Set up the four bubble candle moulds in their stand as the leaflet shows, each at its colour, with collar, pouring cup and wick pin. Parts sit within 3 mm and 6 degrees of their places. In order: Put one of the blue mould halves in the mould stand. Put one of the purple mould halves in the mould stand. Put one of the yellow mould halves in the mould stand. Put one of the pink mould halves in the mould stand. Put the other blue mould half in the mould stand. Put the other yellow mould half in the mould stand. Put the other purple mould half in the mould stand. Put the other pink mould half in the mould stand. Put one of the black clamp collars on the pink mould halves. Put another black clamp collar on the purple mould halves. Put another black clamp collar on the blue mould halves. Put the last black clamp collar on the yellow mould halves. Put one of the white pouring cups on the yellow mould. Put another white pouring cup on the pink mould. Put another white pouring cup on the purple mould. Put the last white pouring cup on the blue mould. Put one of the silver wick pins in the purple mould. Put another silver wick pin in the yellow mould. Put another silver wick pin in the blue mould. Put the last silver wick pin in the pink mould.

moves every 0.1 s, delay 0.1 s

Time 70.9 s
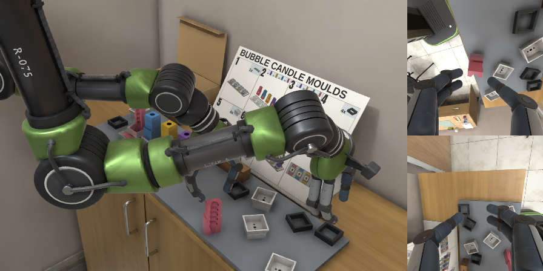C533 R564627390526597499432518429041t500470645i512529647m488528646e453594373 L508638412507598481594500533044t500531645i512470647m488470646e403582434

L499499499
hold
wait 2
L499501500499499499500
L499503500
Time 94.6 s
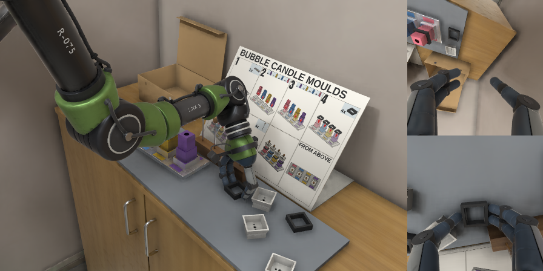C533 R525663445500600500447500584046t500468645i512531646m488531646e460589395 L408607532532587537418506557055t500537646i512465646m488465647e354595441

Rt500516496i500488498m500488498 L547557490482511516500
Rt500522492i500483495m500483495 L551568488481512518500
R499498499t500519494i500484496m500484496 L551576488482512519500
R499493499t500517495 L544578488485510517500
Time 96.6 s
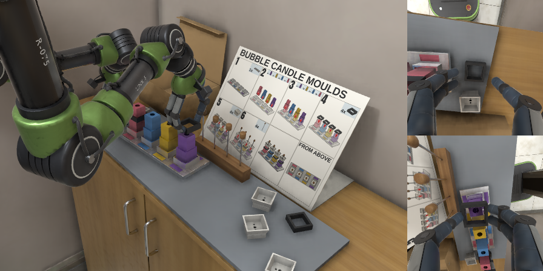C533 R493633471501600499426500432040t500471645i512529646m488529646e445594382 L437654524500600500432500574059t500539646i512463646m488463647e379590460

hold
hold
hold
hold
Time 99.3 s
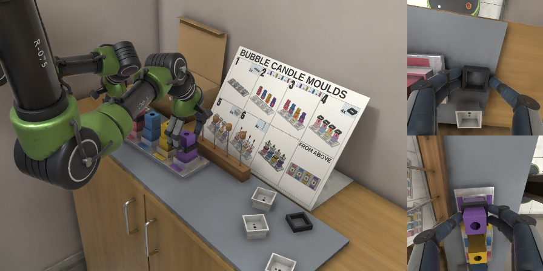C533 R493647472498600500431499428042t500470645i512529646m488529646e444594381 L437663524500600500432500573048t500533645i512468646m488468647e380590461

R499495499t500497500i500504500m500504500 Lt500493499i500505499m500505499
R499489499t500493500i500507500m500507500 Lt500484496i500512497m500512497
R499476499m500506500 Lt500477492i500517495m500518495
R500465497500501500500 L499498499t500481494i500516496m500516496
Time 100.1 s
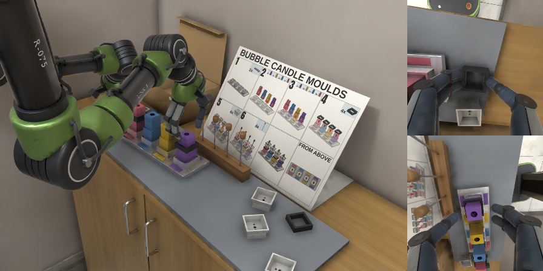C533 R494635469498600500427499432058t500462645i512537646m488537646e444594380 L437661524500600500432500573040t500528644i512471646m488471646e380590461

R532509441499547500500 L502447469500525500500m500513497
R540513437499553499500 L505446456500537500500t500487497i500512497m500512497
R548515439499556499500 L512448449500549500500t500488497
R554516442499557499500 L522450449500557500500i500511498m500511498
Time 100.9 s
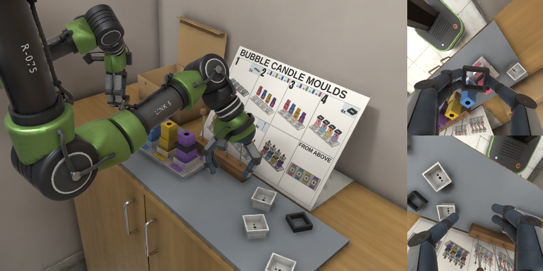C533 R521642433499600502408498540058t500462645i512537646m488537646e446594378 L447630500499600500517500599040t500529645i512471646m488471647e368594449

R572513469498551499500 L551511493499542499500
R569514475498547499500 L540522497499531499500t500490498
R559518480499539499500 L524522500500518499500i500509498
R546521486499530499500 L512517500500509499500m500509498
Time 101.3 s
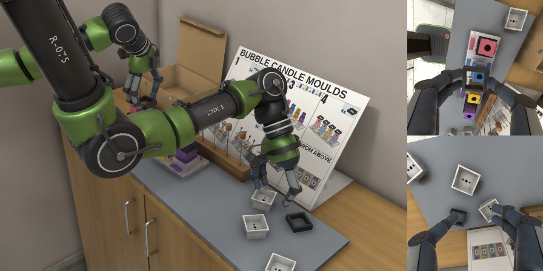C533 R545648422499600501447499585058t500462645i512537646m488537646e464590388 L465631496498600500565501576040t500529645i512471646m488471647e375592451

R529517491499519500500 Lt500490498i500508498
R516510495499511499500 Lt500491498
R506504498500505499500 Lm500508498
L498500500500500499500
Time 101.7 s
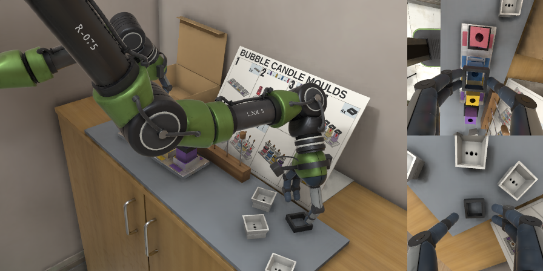C533 R558654418499600500473500596058t500462645i512537646m488537646e479584393 L468635496499600500571501571041t500529645i512471646m488471647e377592452

R500499500
hold
hold
hold
hold
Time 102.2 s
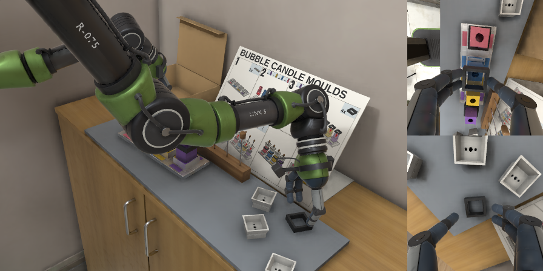C533 R559654417500600500475500597058t500462645i512537646m488537646e480583393 L468636496499600500571500571041t500529645i512471646m488471647e376592452

hold
R497498500 L498499500
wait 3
R499501500 L497501501499499500500
R498503500499501500500t500505500i500497500m500497500 L497504502
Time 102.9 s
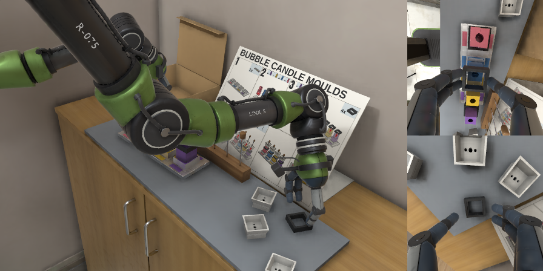C533 R559654418500600500475500597058t500462645i512537646m488537646e479583393 L468635496499600500571500571041t500529645i512471646m488471647e376592452

R498508500t500502500i500498500m500498500 L497509502499498500500
R498513501t500506500i500495500m500495500 L498514501
R498517500t500499500i500499500m500499500 L498518500
R498518500 L498519499
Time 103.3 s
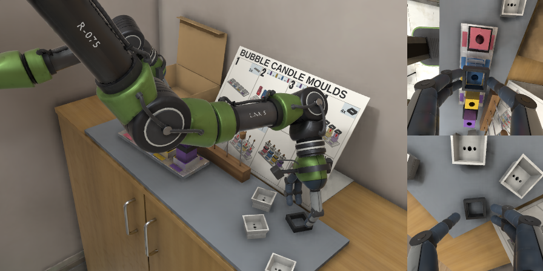C533 R559657418500600500476500597053t500465645i512535646m488535646e480583394 L468638497499600499569501572041t500529645i512472646m488471647e376592452

R499514500m500501500 L498520499
R499509500i500501500 L499518499
L499515500
L499509500
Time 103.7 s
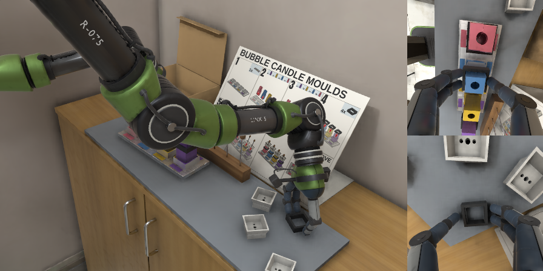C533 R559662418500600499476500597054t500464645i512535646m488535646e482582395 L468645497499600499569502572041t500529645i512471646m488471647e376592452

L498505500
hold
hold
Rt500504500i500496500m500496500 L499499500t500493499i500506499m500506499
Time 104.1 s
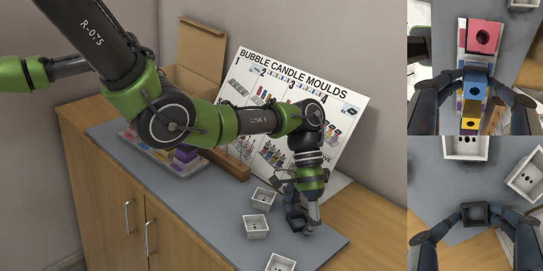C533 R559663418500600500476500597054t500463645i512535646m488535646e482582395 L468647497499600499569501572041t500529645i512472646m488471647e375592452

Rt500505500i500495500m500495500 Lt500498500i500502500m500502500
Lt500501500i500499500m500499500
Rt500505500i500495500m500495500 L498498500t500502500i500498500m500498500
Ri500498500m500497500 L498495500t500503500i500497500m500497500
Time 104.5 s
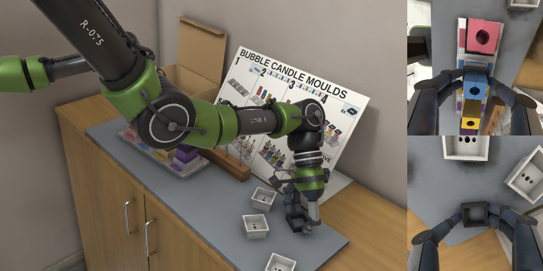C533 R559663418500600500476500597046t500468645i512531646m488531647e482582395 L468647497499600499569501572043t500531645i512470647m488470647e376592452

Rt500512497i500491498m500491498 L498490500t500504500i500496500m500496500
Rt500519494i500485496m500485496 L499477500t500509500i500491500m500491500
R498498499t500519494m500485496 L498465501
R498492499t500517495 L497461508501498498500
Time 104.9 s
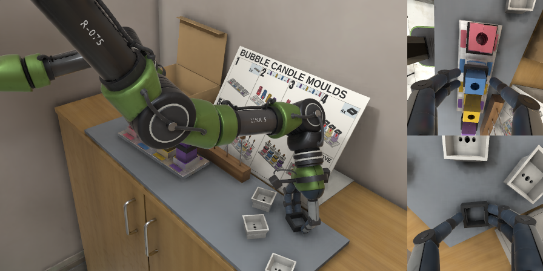C533 R559663418500600500476500597040t500472644i512529646m488529646e482582395 L468643497499600499569501572055t500537645i512465647m488464647e375592452

R496486500500499500500t500515496i500486497m500486497 L493466517501496497500
R489478503500495500500t500514497i500487497 L488476533502493496500
R479474506500489500500t500513497m500487497 L483484548503489495500
R462474511500481500500i500488497m500488497 L480490561504486493500
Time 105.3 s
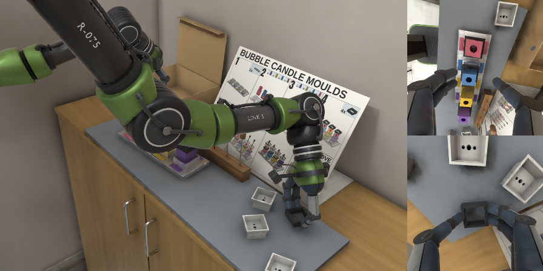C533 R557658418500600500473500596040t500471645i512529646m488528646e480583394 L466632504503600501565498576063t500540645i512461647m488461647e376592453

R448476516500473500500t500513497i500489498 L478492567505485492500
R435478523500465500500t500512497i500490498m500489498 L479493562505486493500
R428477528500459500500m500490498 L482494552505488495500
R425476533500455501500 L488496535503492496500
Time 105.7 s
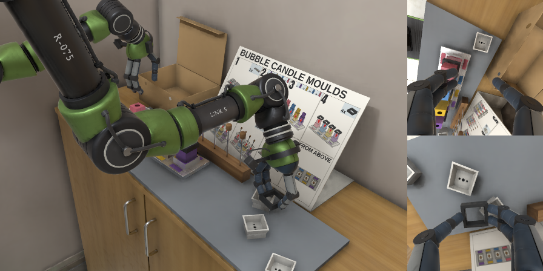C533 R540650425500600500443501583040t500471645i512529646m488528646e464590388 L460630526511599506551489585063t500540645i512461647m488461647e375592457

R426475537500454501500t500511498 L493497520502495498500
R429474542500452501500 L496498508
R431474546501452501500i500491498
R434474550501451501500m500491498 L499499500501500500500
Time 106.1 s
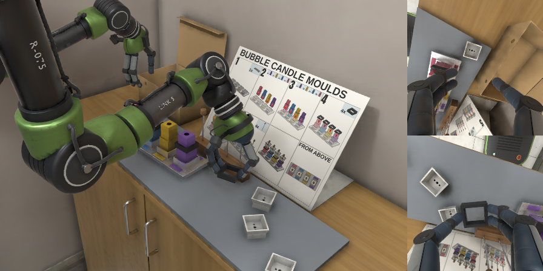C533 R516642438500600499409501542040t500471645i512528646m488528646e447594380 L458629533513599509546487588063t500540645i512461647m488461647e376591459

R437474554501451501500t500510497
R441473559501450501500i500492498
R445474563500450501500t500510498m500492498
R450478565501451501500
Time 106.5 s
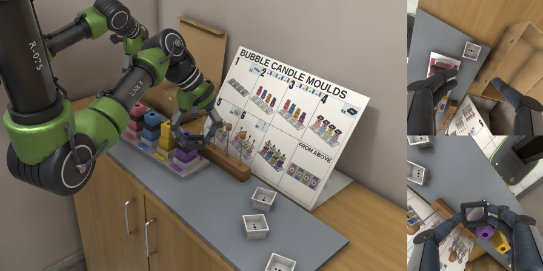C533 R496633457500600499401500486040t500471645i512528646m488528646e443594378 L458629533513599509546486588063t500540645i512461647m488461647e376591459

R456485565501454501500t500511498i500491498m500491498 L500500500
R465501557501461501500
R474515545501470501500
R484521529501481501500
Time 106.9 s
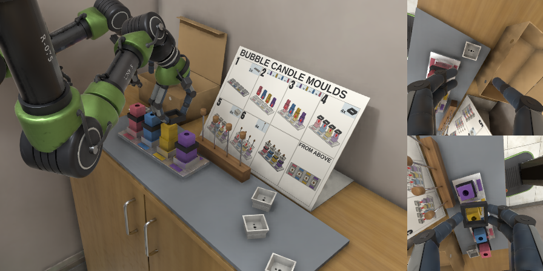C533 R483629478501600499420500439040t500471645i512528646m488528646e445593386 L458629533513599509546486588063t500540645i512461647m488461647e376591459

R491518515501489501500
R496511506t500510497i500492498 L499499498
Rt500510498m500492498
hold
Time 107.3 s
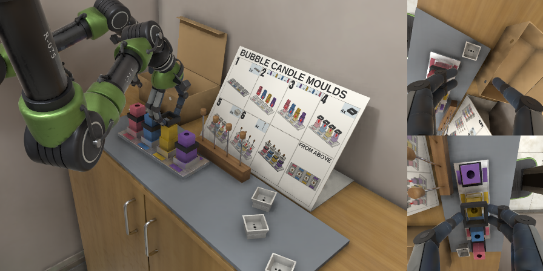C533 R480635484500600499429499429040t500471645i512528646m488528646e445593390 L458629533513599509546486588063t500540645i512461647m488461647e376591459

hold
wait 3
R500500498 L500499498
hold
hold
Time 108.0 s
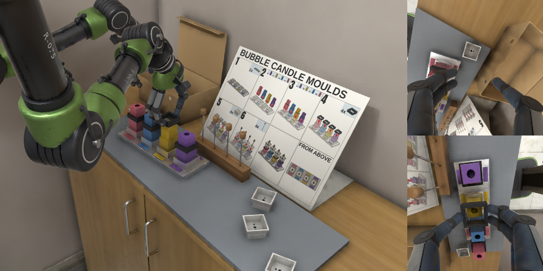C533 R480635484500600499429499429041t500471645i512528646m488528646e445593389 L458629533513599509546486588063t500540645i512461647m488461647e376591459

R500499499 L500499499
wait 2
R500501500501500500500
R500504500
R500510500
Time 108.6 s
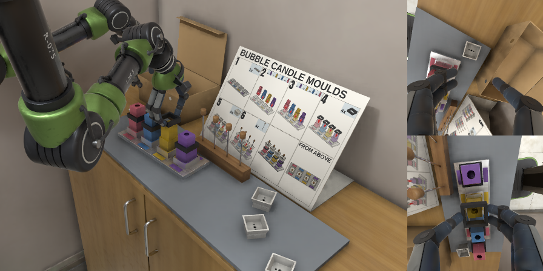C533 R480636484500600500429500429041t500471645i512528646m488528646e445593389 L458629533513599509546486588063t500540645i512461647m488461647e376591459

R500514499
R499517499
R499519499
R499519499
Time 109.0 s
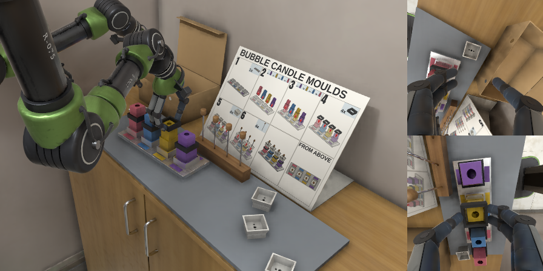C533 R481640484500600500429500429041t500471645i512528646m488528646e445593389 L458629533513599509546486588063t500540645i512461647m488461647e376591459

R500518499501500500500
R500514499
R500510499
hold
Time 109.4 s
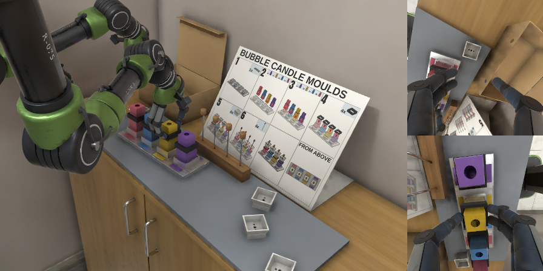C533 R480646484500600500429500429041t500471645i512528646m488528646e445593388 L458629533513599509546486588063t500540645i512461647m488461647e376591459

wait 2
R499499499t500507499i500494499m500494499
Rt500503500i500498500m500498500
Rt500499500i500501500m500501500
R499498499t500498500i500502500m500502500
R499495499t500497500i500503500m500503500
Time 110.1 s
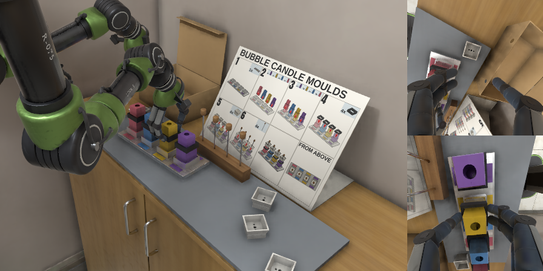C533 R480647484500600501429500429043t500469645i512529646m488529647e445593388 L458629533513599509546486588063t500540645i512461647m488461647e376591459

R500489499t500496500i500504500m500504500
R500474499t500491500i500509500m500509500
R501459497500501500500
R503454488500505500500
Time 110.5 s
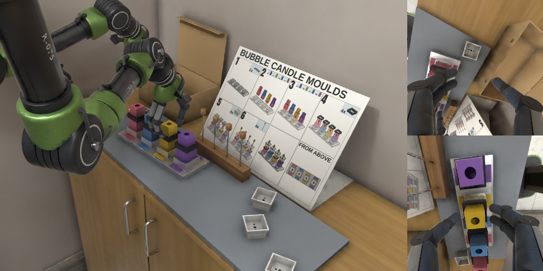C533 R480642484500600501429500429055t500463645i512535646m488535647e445593388 L458629533513599509546486588063t500540645i512461647m488461647e376591459

R507459476500511500500
R516478459499518500500
R525498446499525500500
R535515438499531500500
